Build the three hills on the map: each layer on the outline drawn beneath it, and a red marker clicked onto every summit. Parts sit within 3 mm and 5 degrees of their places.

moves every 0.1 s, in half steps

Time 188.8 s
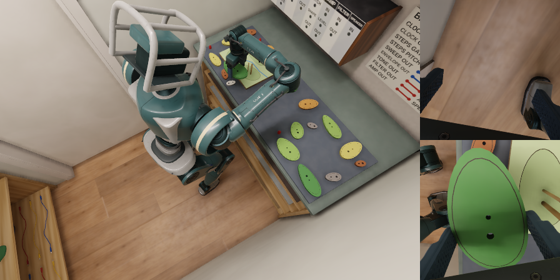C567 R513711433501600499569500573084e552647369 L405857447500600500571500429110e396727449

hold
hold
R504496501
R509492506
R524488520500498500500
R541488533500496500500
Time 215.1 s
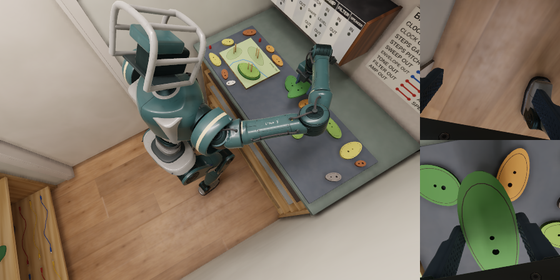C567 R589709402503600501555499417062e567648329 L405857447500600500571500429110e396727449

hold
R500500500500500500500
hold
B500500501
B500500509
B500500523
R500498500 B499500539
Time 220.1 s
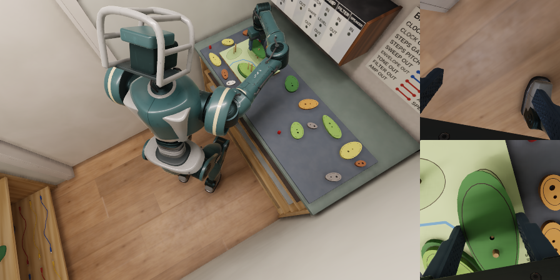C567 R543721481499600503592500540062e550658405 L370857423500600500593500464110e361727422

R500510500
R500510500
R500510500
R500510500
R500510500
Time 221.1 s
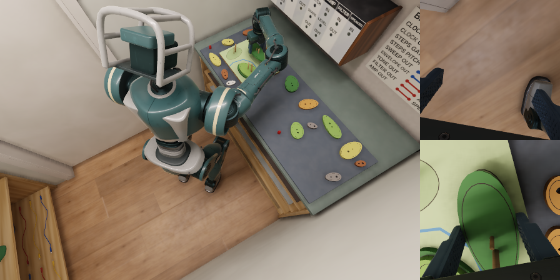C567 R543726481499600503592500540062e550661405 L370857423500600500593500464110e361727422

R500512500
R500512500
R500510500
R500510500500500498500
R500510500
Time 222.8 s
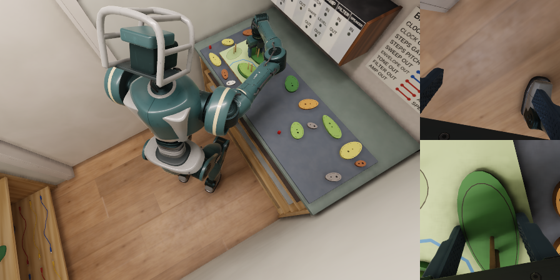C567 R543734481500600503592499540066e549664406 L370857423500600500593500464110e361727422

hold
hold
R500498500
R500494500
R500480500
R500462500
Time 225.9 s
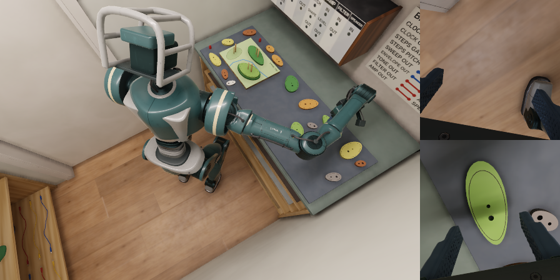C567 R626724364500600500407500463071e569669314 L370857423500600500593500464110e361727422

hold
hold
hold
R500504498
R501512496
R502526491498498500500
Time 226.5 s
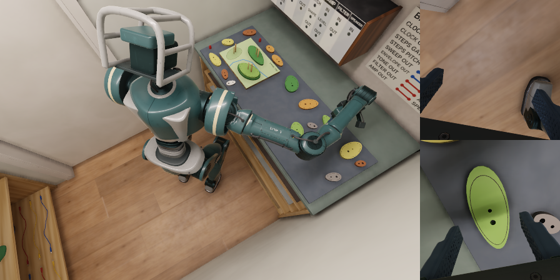C567 R626726363500600499406500465071e569670314 L370857423500600500593500464110e361727422

R504540487
R504546489
R503544493
R500530500
R500514500
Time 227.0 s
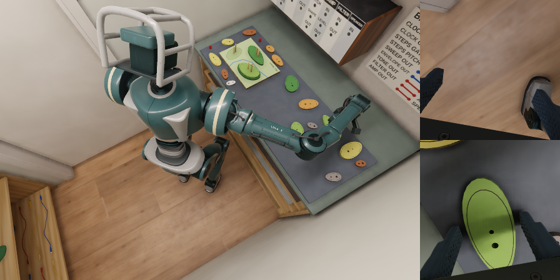C567 R627736361500600498407499464071e569669315 L370857423500600500593500464110e361727422

R500506500
hold
hold
R500498500500500498473
hold
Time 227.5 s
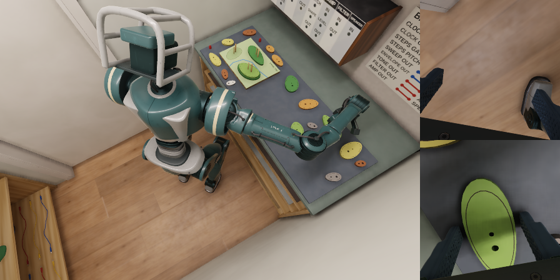C567 R627737361500600498407500464071e569669314 L370857423500600500593500464110e361727422

hold
hold
hold
hold
hold
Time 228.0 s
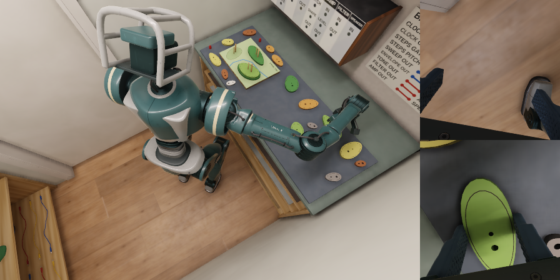C567 R627737360501600498407500464055e569669314 L370857423500600500593500464110e361727422

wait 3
R500496500
R497490505500496500500
R487474517500486500500
R476456533500474500500
R457440562500454502500
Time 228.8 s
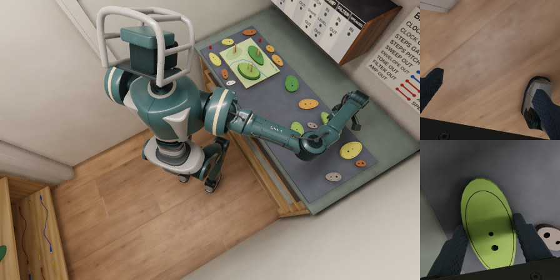C567 R624731364501600499411500455055e569669314 L370857423500600500593500464110e361727422

R440430585500436502500
R430426600500424500500
R425432607500418500500
R424448609500416500500
R422464609500416502500
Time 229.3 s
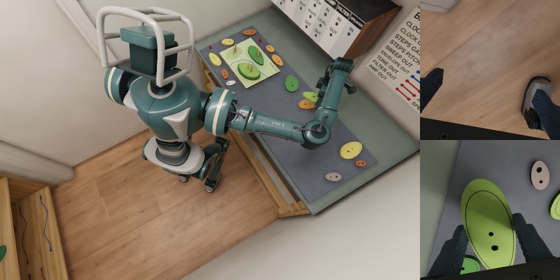C567 R605714391501600499463500407055e573664324 L370857423500600500593500464110e361727422

R423480607500418502500e514466573
R424492609500418500500e512460579
R424496609502416500500
R422500609502416500500
R424500609500418502500
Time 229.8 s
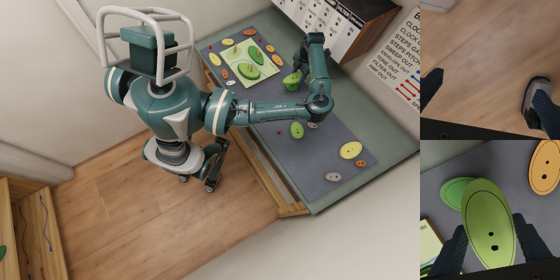C567 R584711421501600499540499409055e576655347 L370857423500600500593500464110e361727422

R424500609500418502500
R424500609502416500500e478478604
R423500607502416500500
R424498609502416500500
R424500609500416500500
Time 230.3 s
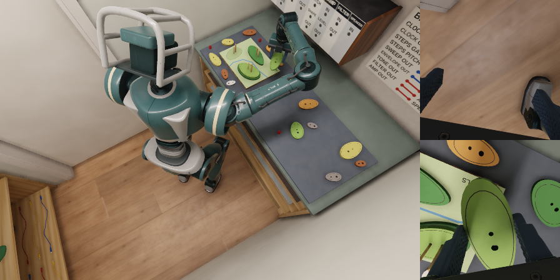C567 R563711451501600499594499465055e569650377 L370857423500600500593500464110e361727422

R423500607500418500500
R425502605502420502500
R436508590502430502500
R451514571502444500500
R470516545502464500500
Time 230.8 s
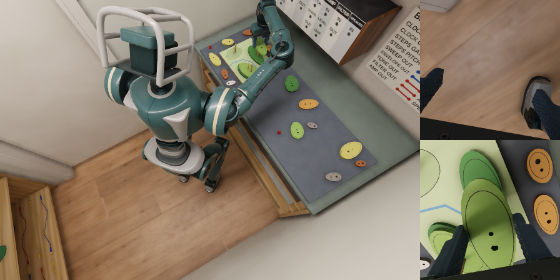C567 R545713477500600499594500533055e552654403 L370857423500600500593500464110e361727422

R488514523502484500500
R498508509
R500504502500498500500
R500500500
hold
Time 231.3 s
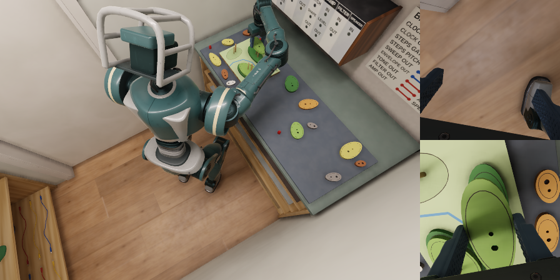C567 R543715480500600500591500541055e549655405 L370857423500600500593500464110e361727422

hold
R502500500
R502502500
R502506500500502500500
R500508500
R500508500
R500506500
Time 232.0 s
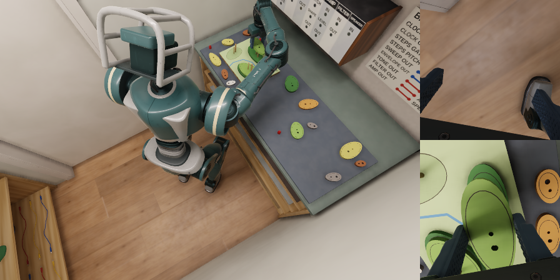C567 R543716480500600500592500540055e549656405 L370857423500600500593500464110e361727422

R500508500
R500512500
R500512500
R500510500
R500510500
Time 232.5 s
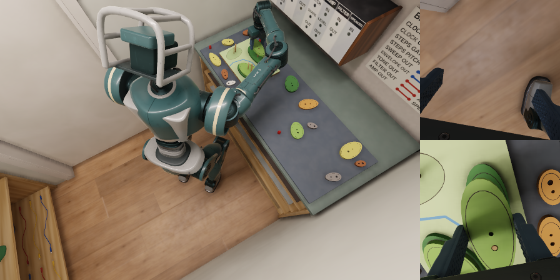C567 R543719480500600500592500540055e549657405 L370857423500600500593500464110e361727422

R500510500
R500510500
R500510500
R500510500
R500510500
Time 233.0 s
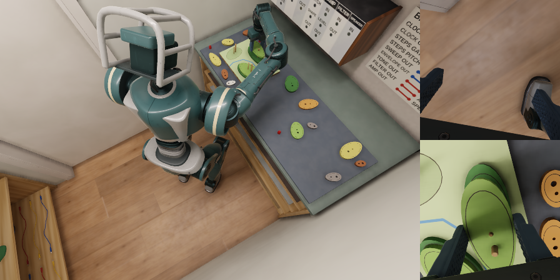C567 R543722480500600500592500540055e549659405 L370857423500600500593500464110e361727422

R500510500
R500512500
R500512500
R500510500
R500510500
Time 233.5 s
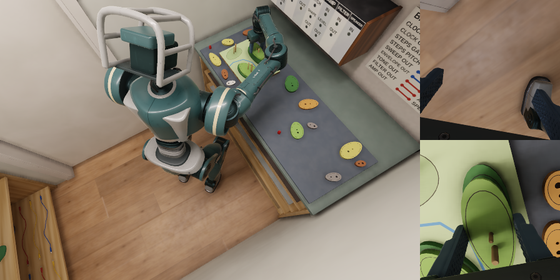C567 R543725480500600500592500540055e549660406 L370857423500600500593500464110e361727422

R500510500
R500510502
R500510500
R500510500
R500512500
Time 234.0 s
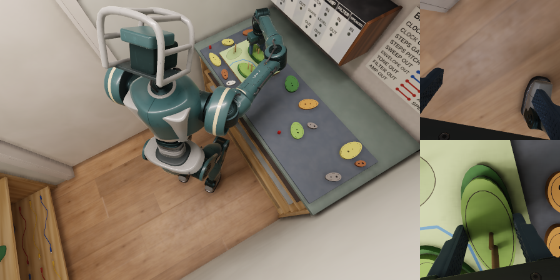C567 R543728480500600500592500540055e549661406 L370857423500600500593500464110e361727422

R500510500
R500510502
R500510502
R500510500
hold
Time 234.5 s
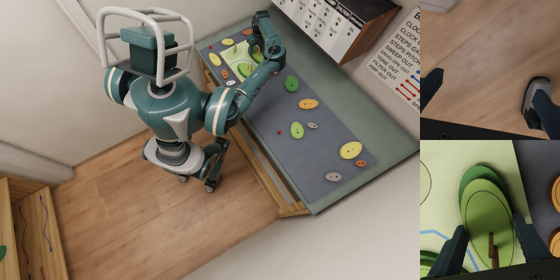C567 R543731480500600500592500540055e549663406 L370857423500600500593500464110e361727422

hold
hold
R500500502500500500510
R500500502500500500509
hold
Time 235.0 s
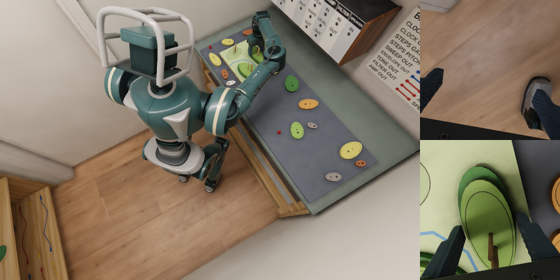C567 R543731480500600500592500540064e549663406 L370857423500600500593500464110e361727422

hold
hold
R500496498
R500490498
R502476500
R502462500
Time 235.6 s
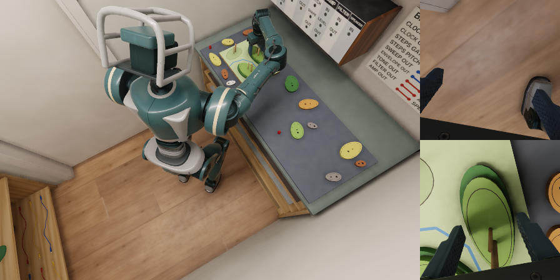C567 R543727480500600500592500540064e549662406 L370857423500600500593500464110e361727422

R508444490500502500500e510462488
R518434478500506500500e522458475
R536432458500512500500
R551442441500516500519
R563456426500520500500
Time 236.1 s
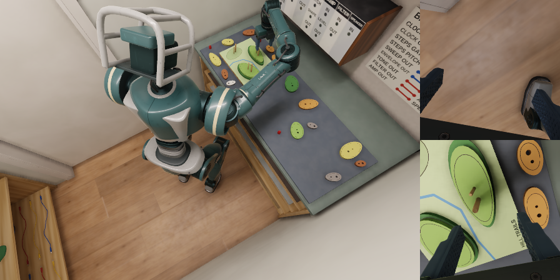C567 R552711469501600500595499530070e557652396 L370857423500600500593500464110e361727422

R567476419498522500500
R571498416498522500500
R571516418500522500500
R571534416498522500500
R571544416498522500500
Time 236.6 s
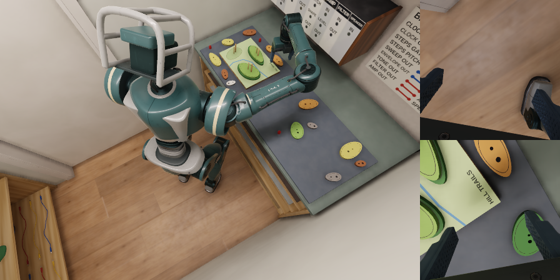C567 R572714446500600500600500510083e571653374 L370857423500600500593500464110e361727422

R569548419498522498500e525518422
R568546421500520500500e520516427
R556538434500518500500
R545532448498514500500
R526520468498508500500
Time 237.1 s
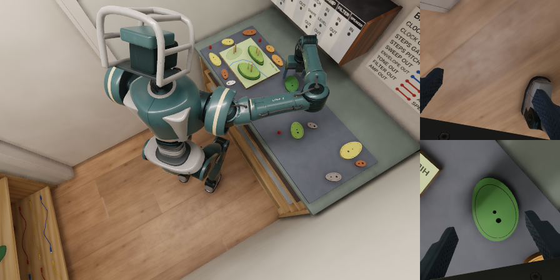C567 R587724428500600499600500493083e575658356 L370857423500600500593500464110e361727422

R515508485500504498500
R505502495
hold
hold
R500504500500502500500
R500512502500504502500
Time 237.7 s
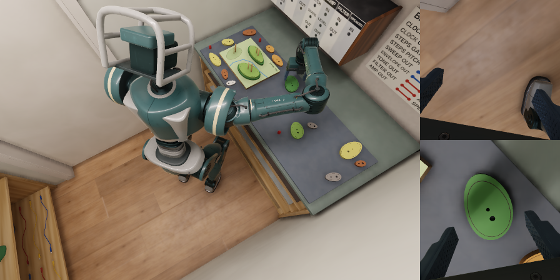C567 R588725427501600499600499492083e576658354 L370857423500600500593500464110e361727422

R500526502500504502500
R498540500500504500500
R500546500
R500544500
R500530500
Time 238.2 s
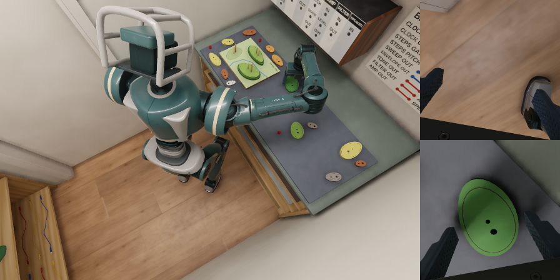C567 R588735427501600499599499489083e576661356 L370857423500600500593500464110e361727422

R500516500
hold
R500502500
R500500500500500500475
hold
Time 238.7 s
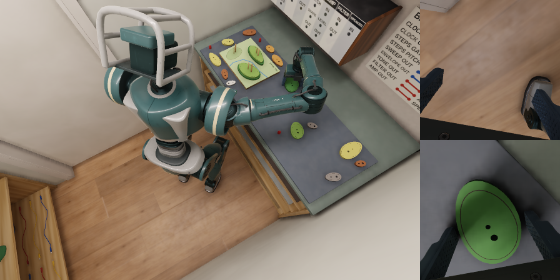C567 R588737427501600499599499489080e576662356 L370857423500600500593500464110e361727422

hold
hold
hold
hold
R500496500
R498490500500496500500
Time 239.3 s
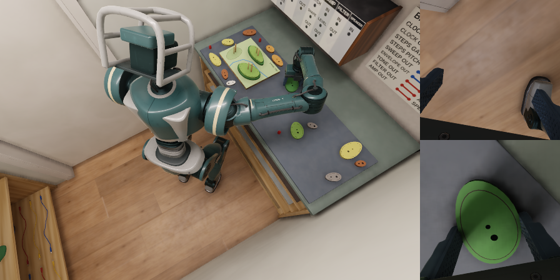C567 R588737427501600499599499489069e576662356 L370857423500600500593500464110e361727422

R489476506500488500500
R478462515500476500500
R458446527500454500500
R440434538500434500500e493470528
R427428545500418500500
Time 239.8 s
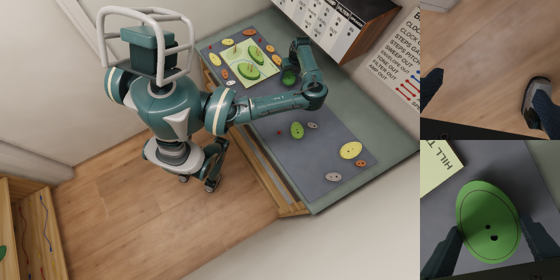C567 R579725433501600500597499523069e575658359 L370857423500600500593500464110e361727422

R422426548498410500500
R420432551498408500500
R421442553500408500500
R418458551500408500500
R418474551500408502500e474484562
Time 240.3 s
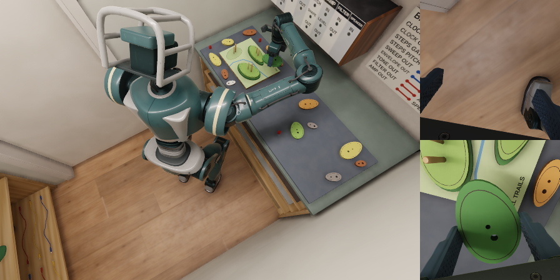C567 R558709447501600499545500589069e570651373 L370857423500600500593500464110e361727422

R418490551500408502500e471488561
R420500551500408500500e467492562
R420508551500408500500
R422512550500412500500
R435516542500426500500
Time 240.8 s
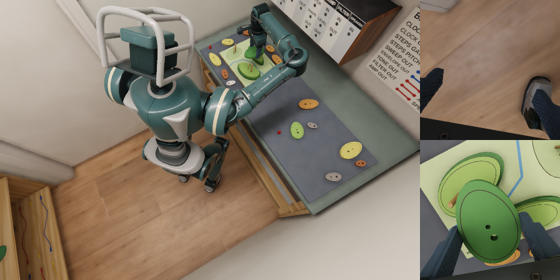C567 R536709461501600499461501592069e561650391 L370857423500600500593500464110e361727422

R451514530500442500500
R469510518502464502500
R485506509502484502500
R495502505500494500500
hold
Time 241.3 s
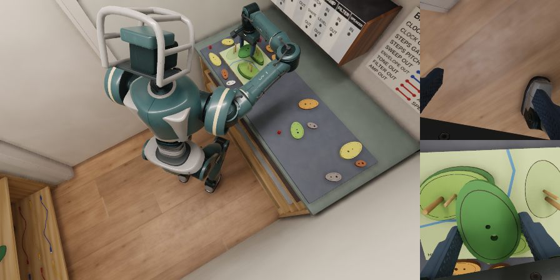C567 R528711466501600500435501576069e557652397 L370857423500600500593500464110e361727422

R500500500500500500500
hold
hold
R498500502
R494502509
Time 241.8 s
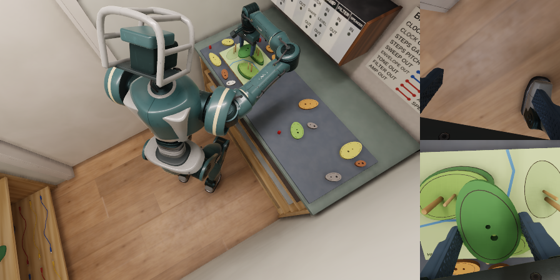C567 R528711466501600500435501576069e557652397 L370857423500600500593500464110e361727422

R481508526
R467514541
R456518556
R452520565
R455520560
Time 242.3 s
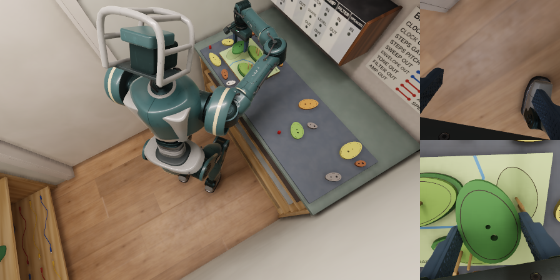C567 R519715478501600499435501576069e545655408 L370857423500600500593500464110e361727422

R463516550
R476508531
R489504515
R497502507
R500500502
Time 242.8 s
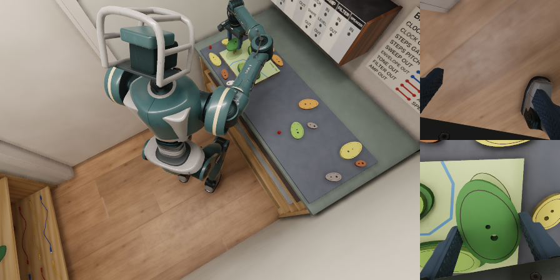C567 R513718486501600500435501576069e536657415 L370857423500600500593500464110e361727422

hold
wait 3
R500500500
R500502500
R500506500
R500508500
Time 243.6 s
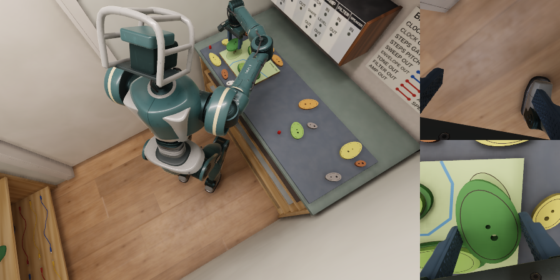C567 R513718486501600500435501576069e536658415 L370857423500600500593500464110e361727422

R500506500
R500506500
R500508500
R500510500
R500512500
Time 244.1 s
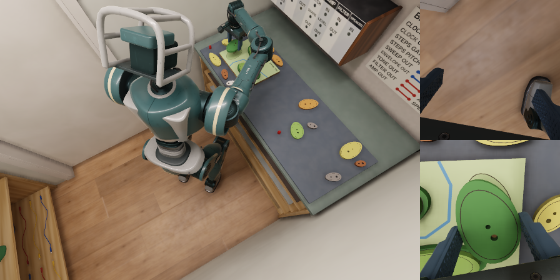C567 R513721486501600500435501576069e536659415 L370857423500600500593500464110e361727422

R500510500
R500510500
R500510500
R500510500
R500510500
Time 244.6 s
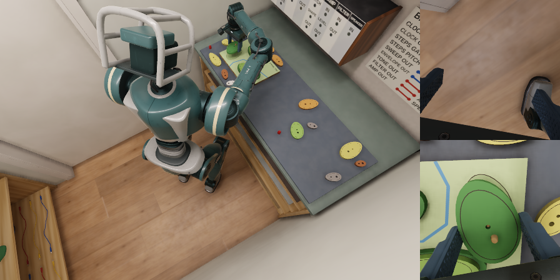C567 R513723486501600500435501576069e536660415 L370857423500600500593500464110e361727422

R500510500
R500510500
R500510500
R500510500
R500510500
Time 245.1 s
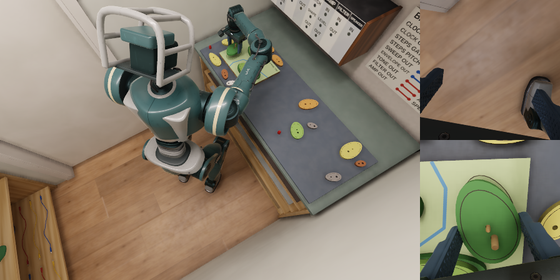C567 R513726486501600500435501576069e536662415 L370857423500600500593500464110e361727422

R500510500
R500510500
R500510500
R500510500
R500510500
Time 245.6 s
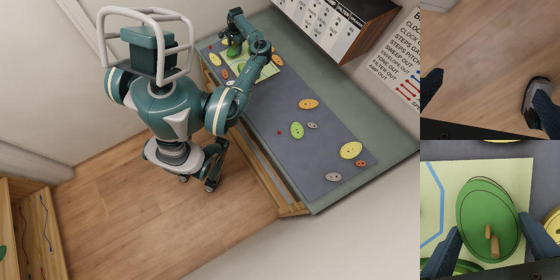C567 R513729486501600500435501576069e536663415 L370857423500600500593500464110e361727422

R500512500
R500512500
R500510500
R500508500
R500510500
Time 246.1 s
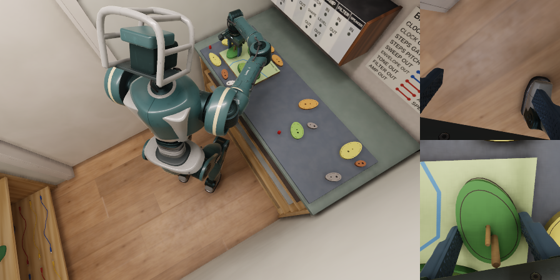C567 R513732486501600500435501576069e535665415 L370857423500600500593500464110e361727422

R500510500
R500508500
hold
hold
hold
R500500500500500500510
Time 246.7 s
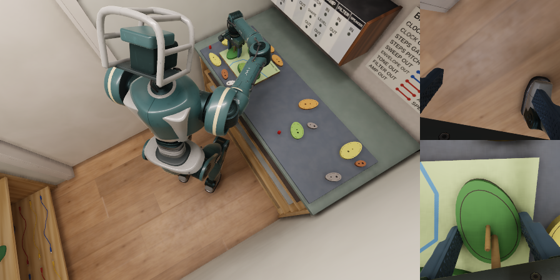C567 R513733486501600500435501576069e535666415 L370857423500600500593500464110e361727422

R500500500500500500509
hold
hold
R500498500
R500494500
R500484500
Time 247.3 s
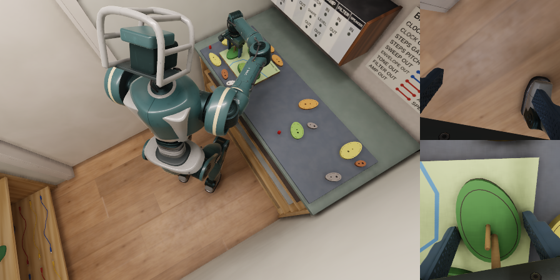C567 R513733486501600500435501576078e535665415 L370857423500600500593500464110e361727422

R500470500
R500456500
R500444500
R506438491500506500500
R515436475500514500500e530456478
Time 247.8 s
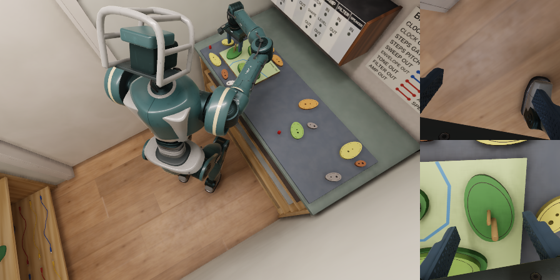C567 R513720485501600500436501577078e537659414 L370857423500600500593500464110e361727422

R529442451500526500497
R544454424500540500500
R558468401500550500500
R565482387498556500500
R566494383498560500500
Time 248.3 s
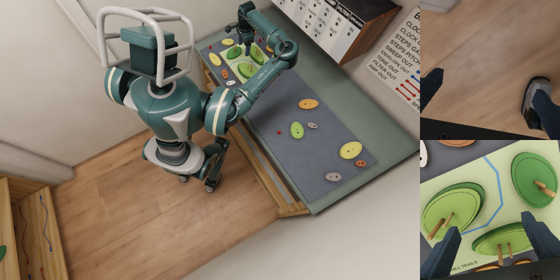C567 R526709463501600501470500595075e558650395 L370857423500600500593500464110e361727422

R566500383498562500500
R566502383498562502500
R568502380498562502500e553506375
R568506382498560500500
R568512382498560500500
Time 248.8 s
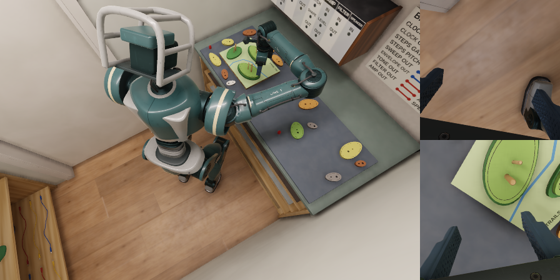C567 R544709431501600501527499596075e574651362 L370857423500600500593500464110e361727422

R568520382498560500500
R568524380498562500500
R566526383498562500500
R568528382498562498500
R568530382498560498500
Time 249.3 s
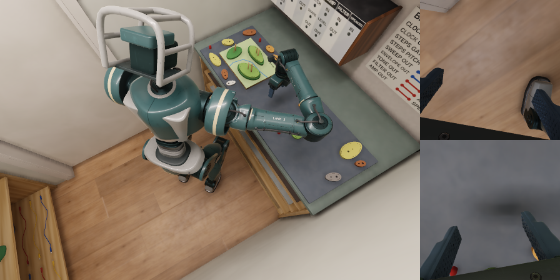C567 R562715399501600500575499566075e573664325 L370857423500600500593500464110e361727422

R568528382498560500500e449556380
R568528382498560500500
R569528384498560500500
R562524392498556498500e438536423
R551522408498546498500
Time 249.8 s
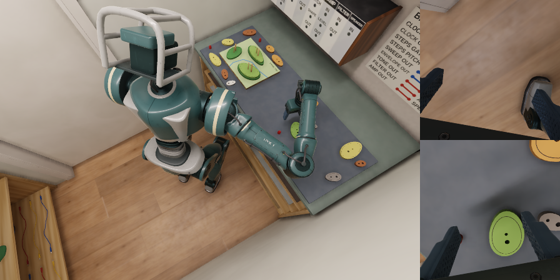C567 R579722368500600500599500516075e557677297 L370857423500600500593500464110e361727422

R538516435498532500500
R523508463498518500500
R509504486500508498500
R503502495500504498500
hold
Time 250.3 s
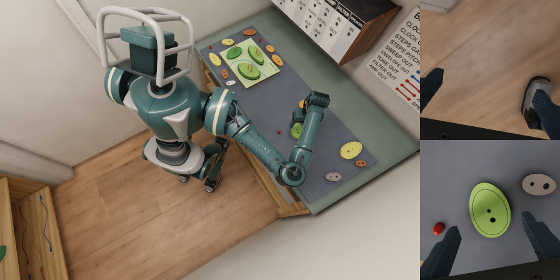C567 R585724359501600499600499499075e552678292 L370857423500600500593500464110e361727422

hold
hold
R502504498
R501512496
R501526494500502500500
R499540496e496506499
